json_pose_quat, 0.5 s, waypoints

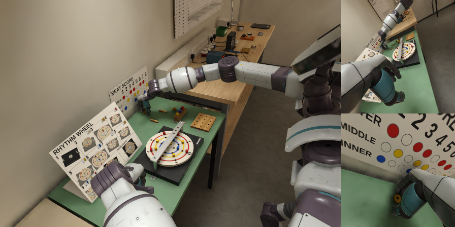R 1008 -266 22, -1 -1 -100, 94 -35 0, 41, tips 21 28 153, 33 88 155, 9 89 154. L 598 388 215, 1 0 -100, -42 91 0, 42, tips 22 -27 153, 34 -89 154, 9 -89 154. Base. Camera 246 748 923, 39 -70 -60, -89 -46 -4
{"right": {"position": [1.008, -0.266, 0.022], "rotation": [0.002, 0.821, 0.572, -0.006], "gripper": 0.041, "thumb": [0.021, 0.028, 0.153], "index": [0.033, 0.088, 0.155], "middle": [0.009, 0.089, 0.154]}, "left": {"position": [0.598, 0.388, 0.215], "rotation": [0.005, -0.213, 0.977, -0.001], "gripper": 0.042, "thumb": [0.022, -0.027, 0.153], "index": [0.034, -0.089, 0.154], "middle": [0.009, -0.089, 0.154]}, "base": [0.000, 0.000, 0.000]}

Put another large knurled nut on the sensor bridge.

{"right": {"position": [1.008, -0.267, 0.018], "rotation": [0.003, 0.821, 0.572, -0.005], "gripper": 0.037, "thumb": [0.021, 0.031, 0.153], "index": [0.033, 0.085, 0.155], "middle": [0.009, 0.086, 0.154]}, "left": {"thumb": [0.022, -0.026, 0.153], "middle": [0.009, -0.090, 0.154]}}
